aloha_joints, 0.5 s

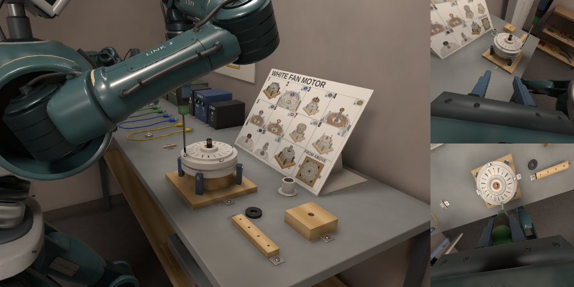R joints 114 19 -81 104 -64 100 -84, 344 -14 272, 0 0 -100, -10 -99 0, 29. L joints 93 104 -90 137 -50 48 -48, 325 230 194, 33 -77 -55, -92 -40 1, 48. Torso joints 322. Base. Camera 50 -731 436, 44 82 -36, 88 -47 0
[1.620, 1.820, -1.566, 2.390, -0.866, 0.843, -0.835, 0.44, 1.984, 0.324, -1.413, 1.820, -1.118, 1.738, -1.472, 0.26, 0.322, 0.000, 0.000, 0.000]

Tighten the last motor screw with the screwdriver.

[1.619, 1.821, -1.567, 2.390, -0.866, 0.842, -0.836, 0.44, 1.921, 0.313, -1.360, 1.836, -1.164, 1.774, -2.288, 0.01, 0.322, 0.000, 0.000, 0.000]
